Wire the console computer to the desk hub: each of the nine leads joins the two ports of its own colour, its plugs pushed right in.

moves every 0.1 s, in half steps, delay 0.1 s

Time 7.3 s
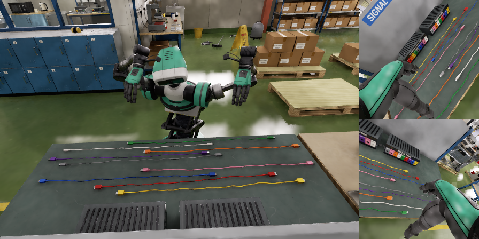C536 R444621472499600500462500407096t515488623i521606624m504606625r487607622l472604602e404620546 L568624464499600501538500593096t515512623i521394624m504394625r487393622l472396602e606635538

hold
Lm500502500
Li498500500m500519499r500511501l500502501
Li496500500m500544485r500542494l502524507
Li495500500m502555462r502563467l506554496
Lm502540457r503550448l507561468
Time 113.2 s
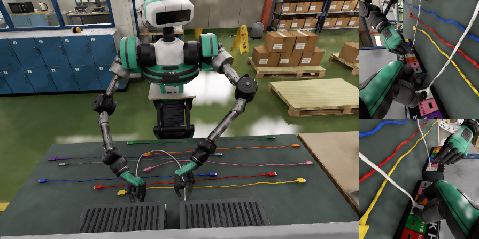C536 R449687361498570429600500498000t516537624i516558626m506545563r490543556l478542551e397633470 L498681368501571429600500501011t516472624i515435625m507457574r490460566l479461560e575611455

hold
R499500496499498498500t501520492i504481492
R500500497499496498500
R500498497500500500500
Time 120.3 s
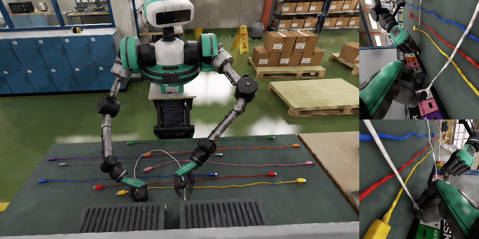C536 R451695364514570430598499519000t515536625i516558627m506544573r490540565l479539559e403635468 L498681368501571429600500501011t516472624i515435625m507457574r490460566l479461560e575611455

Rt502516494m500500497r500500497l501501497
Rt502516494i504479492m500500497r500500497l501501498
Ri502479492m500500497l501501498
Rm500500497r500500497l500500498
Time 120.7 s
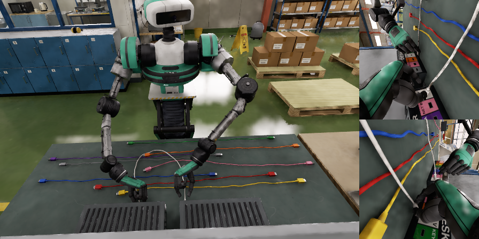C536 R451694363514569429598499518000t513537624i522556626m506544569r491540561l479540555e403635467 L498681368501570429600500501011t516472624i515435625m507457574r490460566l479461560e575611455

Rt505516495m500500497r500500497l500500498
hold
Rt506517494i503482493m500500497r499501498l500501498
hold
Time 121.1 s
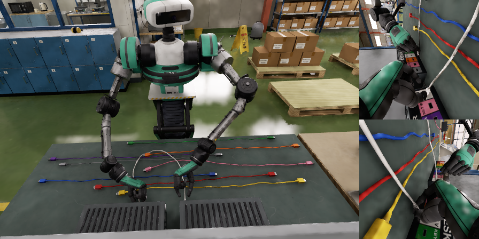C536 R450695364514570430598499519000t514535624i516556626m506544566r491540558l479540553e402635468 L498681368501571429600500500011t516472624i515435625m507457574r490460566l479461560e575611455

hold
R500504503501498502500m500501498r500501499l500501499
R496500508501496502500
R491498521501492502500
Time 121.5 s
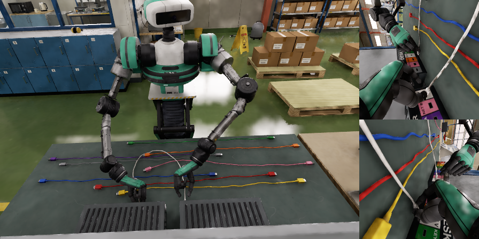C536 R450695364514570430598500520000t515536624i516557626m507545563r490541557l478542551e402635468 L498682368501571429600500501011t516472624i515435625m507457574r490460566l479461560e575611455

R484496531503490500500r500502499
R478494536507490502500
R474490537513492503500
R471488537517494504500t500513496i502487496e464480507
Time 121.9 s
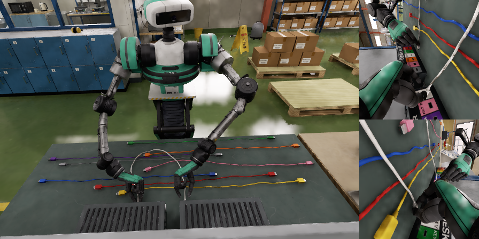C536 R447694371518573434597500526000t517536624i516556626m507545563r490543556l478542551e398635471 L498681368501571429600500501011t516472624i515435625m507457574r490460566l479461560e575611455

R473488536521494506500t499509497i501491497e466476503
R476492533524496506500
R479498531524498506500m500500501r500500501
R484498521517500504500
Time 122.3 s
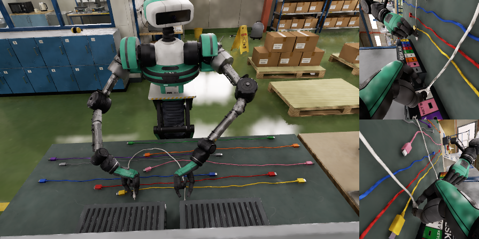C536 R441693379516584448596500529001t517535624i516557626m507545563r490543556l478542551e390630472 L498682368501571429600500501011t516472624i515435625m507457574r490460566l479461560e575611455

R493504514511500504500l500499501
R498506507
R498504501
hold
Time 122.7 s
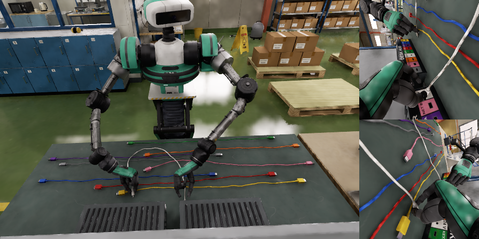C536 R440694381514587452596500529001t516535624i516557626m507545564r490543557l478541552e389629472 L498681368501571429600500501011t516472624i515435625m507457574r490460566l479461560e575611455

hold
Rt500509498
Rt500504499i501495499
Rt500500499i500501500
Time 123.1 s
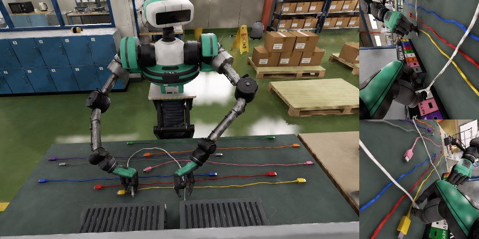C536 R439694381514587452596500529001t516535625i516557626m507545564r490543557l478541552e389629472 L498681368501571429600500501011t516472624i515435625m507457574r490460566l479461560e575611455

Rt500499500
Rt500498500i500501500
Rt500498500i499502500
Rt500497500i499504500
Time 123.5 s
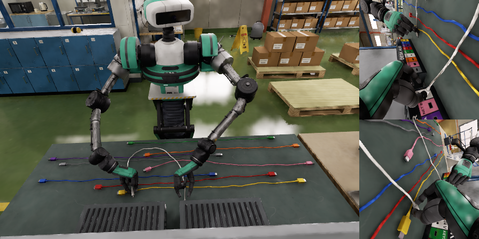C536 R439694381514587452596500529004t516533625i516559627m507545564r490543557l478541552e389629472 L498682368501571429600500501011t516472624i515435625m507457574r490460566l479461560e575611455

Rt500497500
Rt500499500i500504499m500500502r500499502l500500502
Rt500501500i500501499m500501504r500500504l500500503
Rm500499506r500499504l500499503
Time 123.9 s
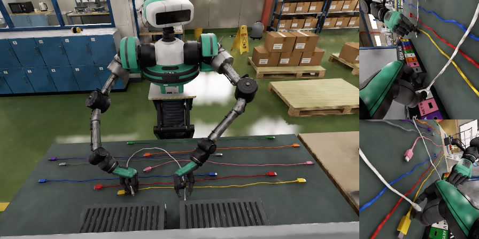C536 R439694381514587452596500529008t516531624i515563626m507545566r490542559l478541554e390629472 L498682368501571429600500501011t516472624i515435625m507457574r490460566l479461560e575611455

Rt499501500i500499500m500500504l500500503
Rm500498505r500500502l501498503
Rm500499504r500500502l501498503
Rm500499504l501499503
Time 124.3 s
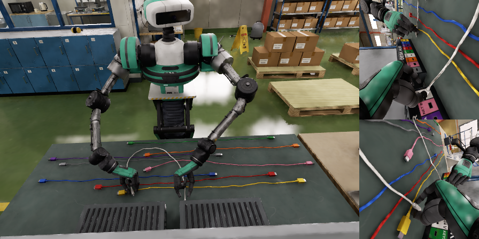C536 R439694381514587452596500529006t515532624i515562626m507544571r490542562l478540557e390629472 L498682368501571429600500501011t516472624i515435625m507457574r490460566l479461560e575611455

R501502502r500500502
R501506502
R500506500r500500502
Rr500499501
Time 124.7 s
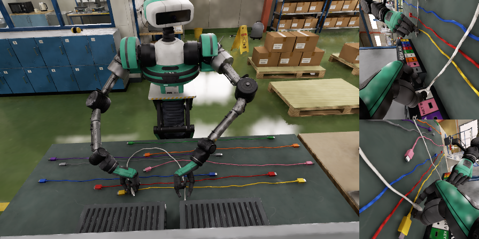C536 R440695381514587452596500529006t515532624i515562626m507543574r490542564l479539559e390630472 L498681368501571429600500501011t516472624i515435625m507457574r490460566l479461560e575611455

hold
Rr500499501
hold
R500500503492496496500
R497496505479492494500
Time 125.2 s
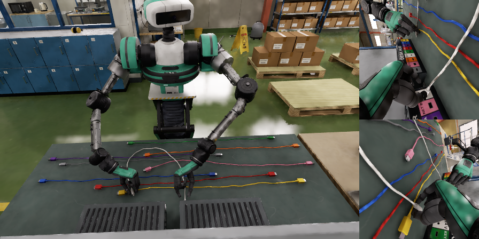C536 R440695381515586452596500529006t515532624i515562626m507543574r490540566l479539559e390630472 L498681368501571429600500501011t516472624i515435625m507457574r490460566l479461560e575611455

R494496508470488489500
R492498509466486487500
R495500507474490491500
R498500501488496495500
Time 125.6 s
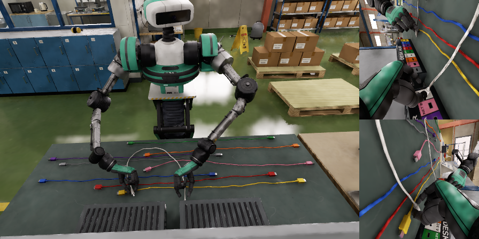C536 R439694383526573436593500537006t515532624i515562626m507543574r490540566l479539559e388633478 L498681368501571429600500500011t516472624i515435625m507457574r490460566l479461560e575611455

hold
hold
Rt500501500i500498500
Rt500505500i500494500
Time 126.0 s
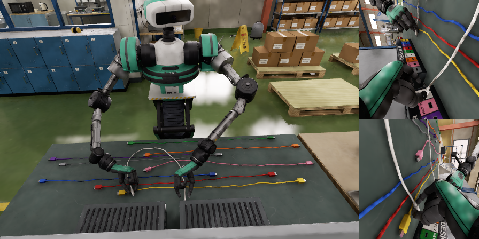C536 R439694382527570435592500538006t515532624i515562626m507543574r490540566l479539559e388634480 L498682368501571429600500501011t516472624i515435625m507457574r490460566l479461560e575611455

R498502501
Rt500505500i501493500
R500500500t501504499i501494498
Rt501510496i502488495m500500498r500500498l500500498
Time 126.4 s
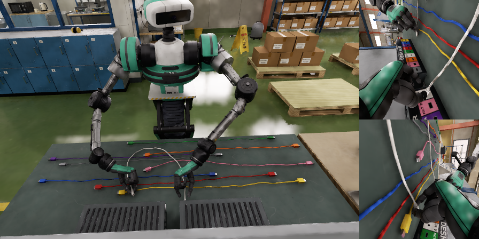C536 R439694382527571435592500538001t515534625i516558627m507543574r490540566l479539559e388634480 L498682368501571429600500501011t516472624i515435625m507457574r490460566l479461560e575611455

Rt502516494i503484493m500500497r500500497
Rt502518493i503484493m500500497l501500497
R500500500i503484494m500500497r500500497
Rt502517494m500500497r500500497l501501498
